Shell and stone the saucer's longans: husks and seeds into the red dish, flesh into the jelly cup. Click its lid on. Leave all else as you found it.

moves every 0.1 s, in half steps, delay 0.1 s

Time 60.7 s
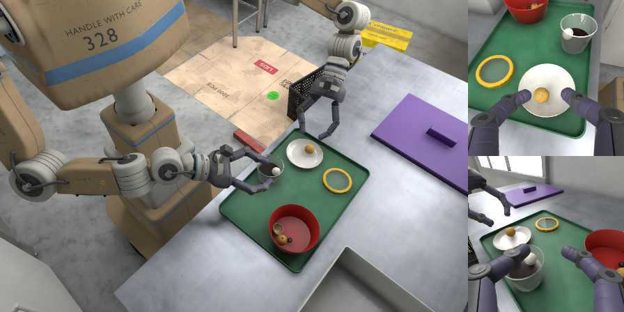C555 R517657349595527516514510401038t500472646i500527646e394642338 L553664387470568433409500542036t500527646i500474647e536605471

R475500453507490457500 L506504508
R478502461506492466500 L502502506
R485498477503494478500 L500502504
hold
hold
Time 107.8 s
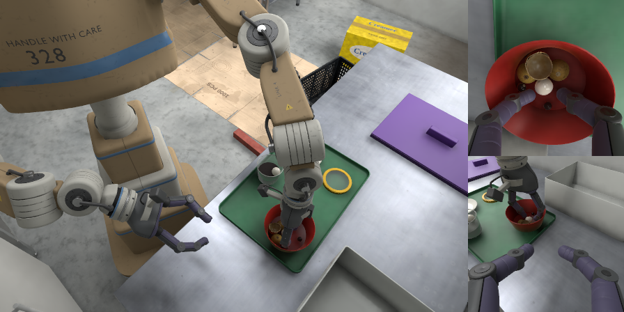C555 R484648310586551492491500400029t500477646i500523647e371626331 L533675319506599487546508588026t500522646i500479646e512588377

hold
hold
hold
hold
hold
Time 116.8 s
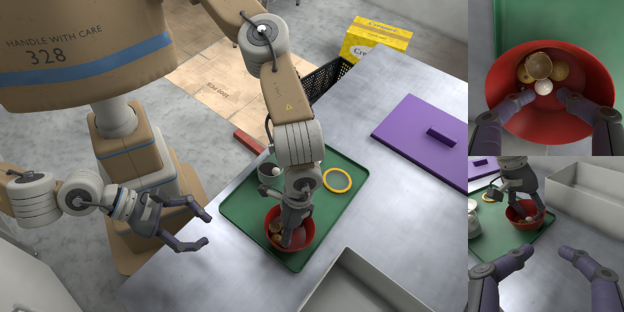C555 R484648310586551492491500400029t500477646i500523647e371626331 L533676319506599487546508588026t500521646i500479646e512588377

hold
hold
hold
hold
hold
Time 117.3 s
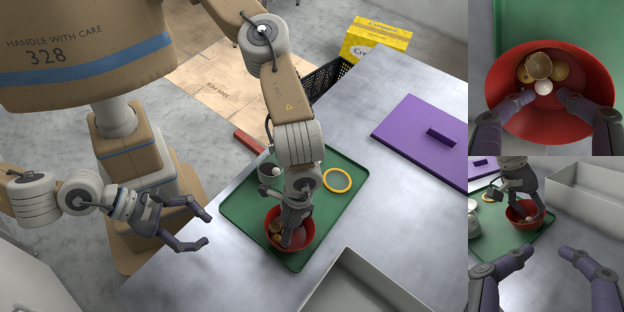C555 R484648310586551492491500400029t500477646i500523647e371626331 L533676319506599487546508588026t500521646i500479646e512588377

L494502506500494502500
L494504506500488502500
L490504507500480502500
L489504509502476502500t500502502
L489506509504472504500
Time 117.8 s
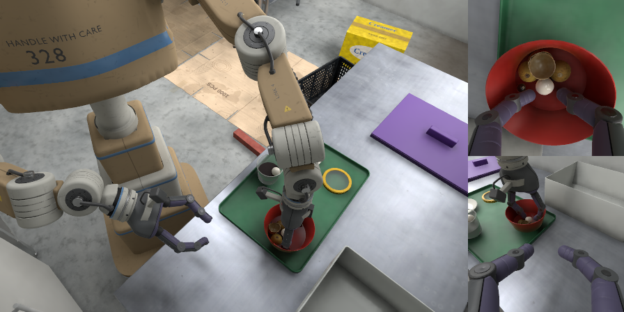C555 R484648310586551492491500400029t500477646i500523647e371626331 L533676319507599489537508593026t500521646i500479646e511589376

L489506509502470504500
L486504507502470502500t500504502
L487506509502470502500
L489506509502470502500t500505501
L489506509502472502500
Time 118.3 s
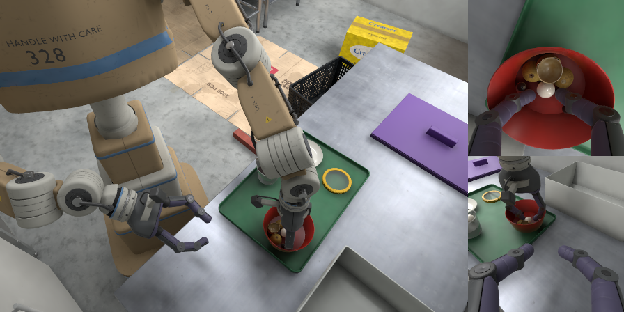C555 R484648310586551492491500400029t500477646i500523647e371626331 L532676320507600494511505599024t500520646i500479646e501591371

L490506507502478502500
L490504507500482502500t500505502
Lt500505502
hold
hold
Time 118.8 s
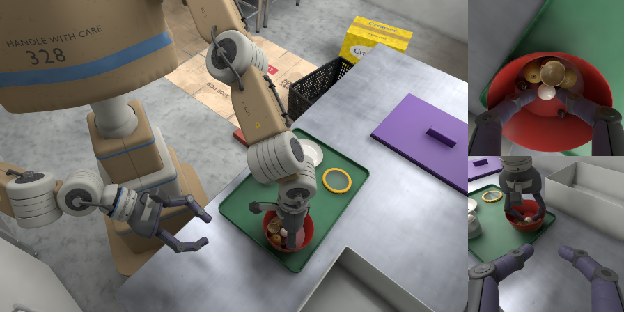C555 R483648310586551492491500400029t500477646i500523647e371626331 L531676320507600496496504600026t500521646i500479646e499592371

hold
hold
hold
hold
Lt500504501
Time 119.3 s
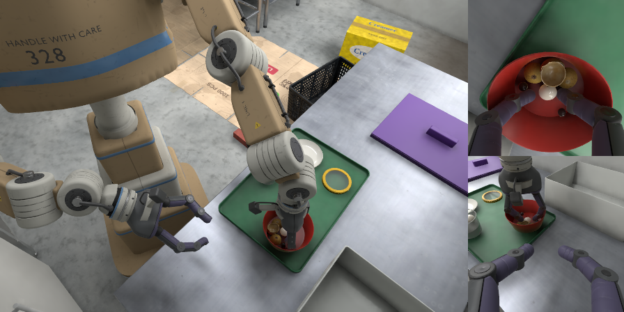C555 R483648310586551492491500400029t500477646i500523647e371626331 L531676320507600496496504600026t500522646i500479646e499592371

hold
hold
Lt500503501
hold
hold
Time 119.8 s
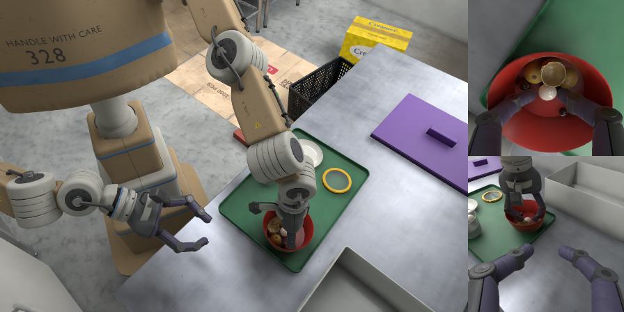C555 R483648310586551492491500400029t500477646i500523647e371626331 L531676320507600496496504600026t500522646i500479646e499592371

hold
hold
hold
Lt500503502
hold
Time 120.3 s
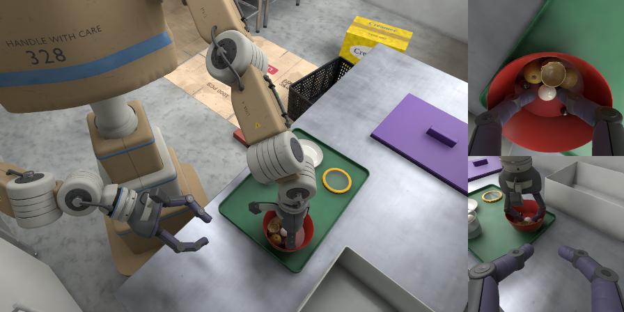C555 R483648310586551492491500400029t500477646i500523647e371626331 L531676320507600496496504600026t500522646i500479646e499592371

hold
hold
hold
hold
Lt500503501
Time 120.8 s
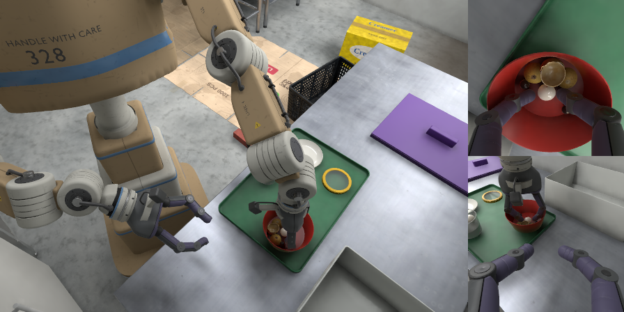C555 R483648310586551492491500400029t500477646i500523647e371626331 L531676320507600496496504600026t500521646i500479646e499592371

hold
hold
hold
hold
hold
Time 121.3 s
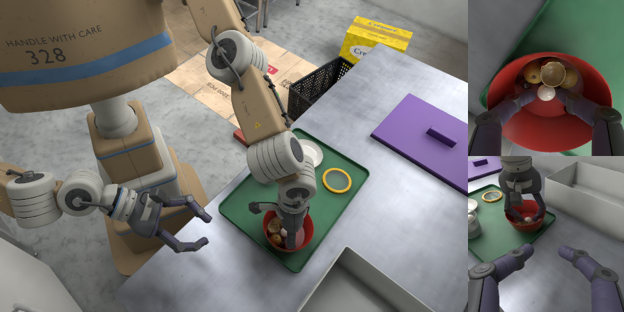C555 R483648310586551492491500400029t500477646i500523647e371626331 L531676320507600496496504600026t500521646i500479646e499592371

hold
hold
hold
hold
hold
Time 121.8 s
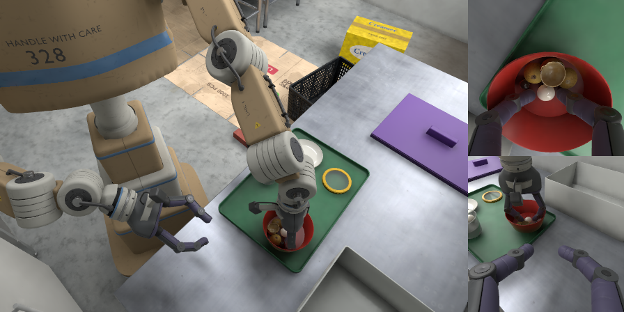C555 R483648310586551492491500400029t500477646i500523647e371626331 L531676320507600496496504600026t500521646i500479646e499592371

hold
hold
hold
hold
hold
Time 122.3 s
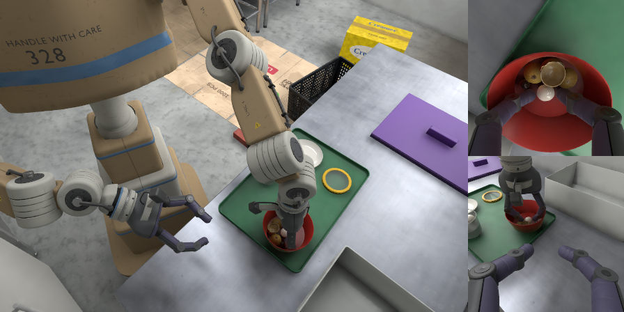C555 R483648310586551492491500400029t500477646i500523647e371626331 L531676320507600496496504600026t500521646i500479646e499592371

Lt500503501
hold
hold
hold
hold
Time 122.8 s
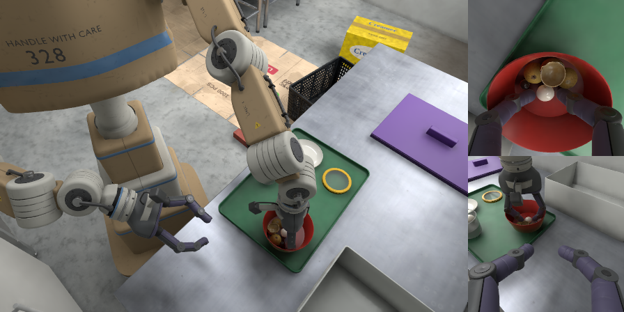C555 R483648310586551492491500400029t500477646i500523647e371626331 L531676320507600496496504600026t500521646i500479646e499592371

hold
hold
hold
hold
hold
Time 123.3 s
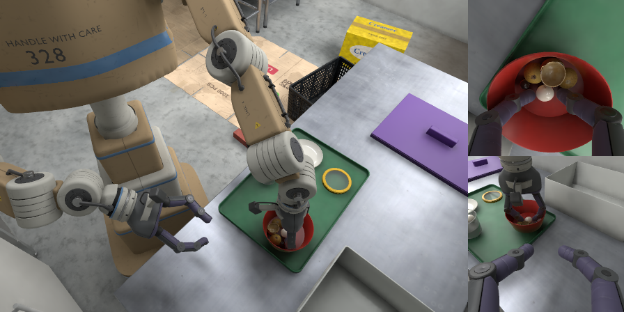C555 R483648310586551492491500400029t500477646i500523647e371626331 L531676320507600496496504600026t500521646i500479646e499592371

hold
hold
hold
hold
hold
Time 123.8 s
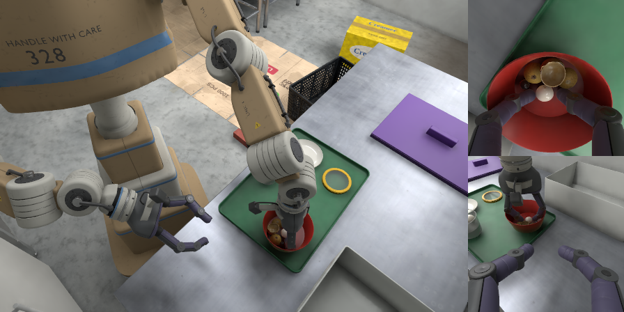C555 R483648310586551492491500400029t500477646i500523647e371626331 L531676320507600496496504600026t500521646i500479646e499592371

hold
hold
hold
hold
hold
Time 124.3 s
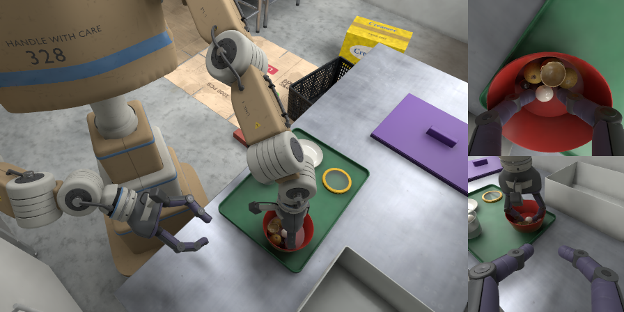C555 R483648310586551492491500400029t500477646i500523647e371626331 L531676320507600496496504600026t500521646i500479646e499592371

hold
hold
hold
hold
hold
